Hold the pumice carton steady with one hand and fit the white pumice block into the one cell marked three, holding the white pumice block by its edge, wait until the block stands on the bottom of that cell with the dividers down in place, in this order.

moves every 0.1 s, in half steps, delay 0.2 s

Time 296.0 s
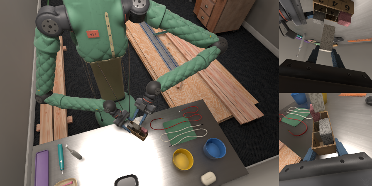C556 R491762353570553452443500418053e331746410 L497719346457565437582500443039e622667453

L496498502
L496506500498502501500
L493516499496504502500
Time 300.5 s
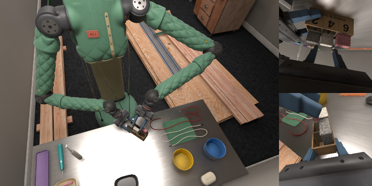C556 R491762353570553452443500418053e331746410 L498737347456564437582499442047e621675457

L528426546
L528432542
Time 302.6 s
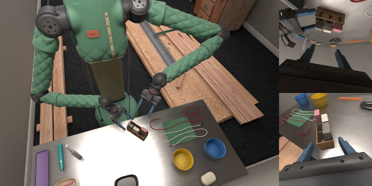C556 R481749360570553452443500418080e322742411 L506716359456564437582499442066e628660470

R462450526
R475468516 L498498501
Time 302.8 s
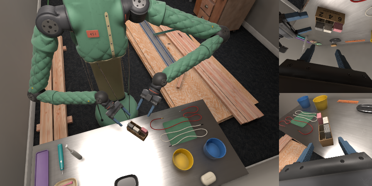C556 R476743363570553452443500418080e318740411 L506716359456564437582499442066e628660471

R489484508
hold
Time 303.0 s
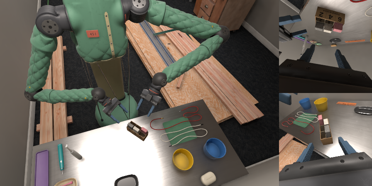C556 R475740365570553452443500418080e315738411 L506716359456564437582499442066e628660471

hold
R496498502
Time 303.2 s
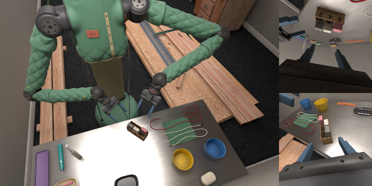C556 R475740365570553452443500418080e315738411 L506716359456564437582499442066e628660471

hold
hold
R494498501
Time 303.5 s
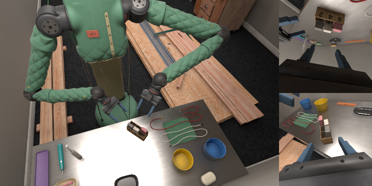C556 R474740365570553452443500418080e315738411 L506716359456564437582499442066e628660471

hold
hold
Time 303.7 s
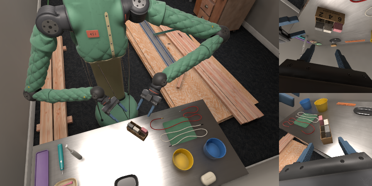C556 R474740365570553452443500418080e314738411 L506716359456564437582499442066e628660471

hold
hold
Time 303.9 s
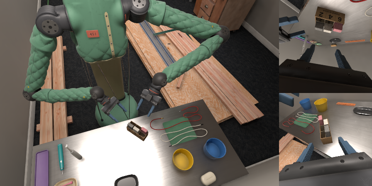C556 R474740365570553452443500418080e314738411 L506716359456564437582499442066e628660471

R496498502
hold
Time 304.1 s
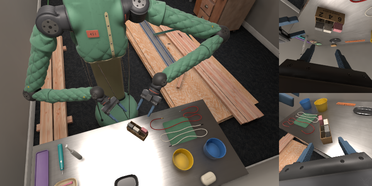C556 R474740365570553452443500418080e314738411 L506716359456564437582499442066e628660471

hold
hold
